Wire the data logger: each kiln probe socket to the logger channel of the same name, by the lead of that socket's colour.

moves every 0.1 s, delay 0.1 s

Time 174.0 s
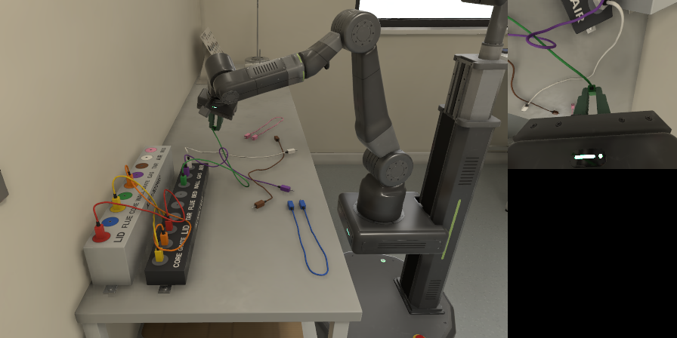C528 R467613527485588546407471524013e564538505

R493487461488511510500
R493487461489511509500
R492487461489511509500
R492487461488511509500
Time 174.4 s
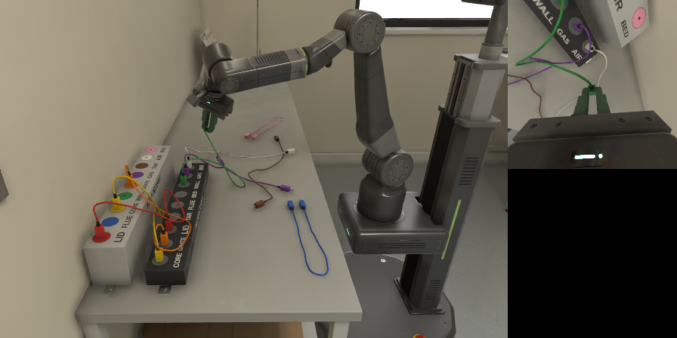C528 R463608510478592534418464545013e566538502

R492487461488511510500
R492487461488511510500
R491490461489511510500
R489494461489511510500
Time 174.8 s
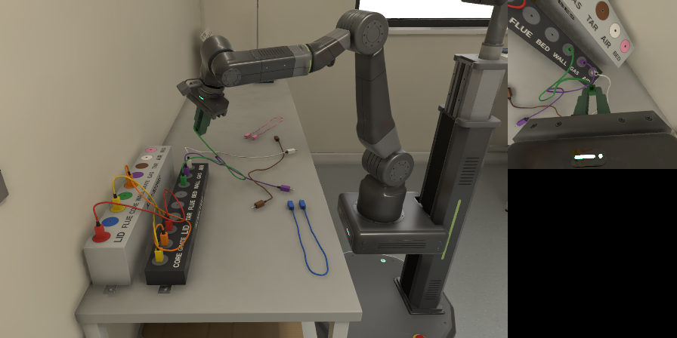C528 R459602493470593522433463564013e567538499

R488497461488510509500
R488499461488510509500
R488500461488511510500
R488501460489511510500
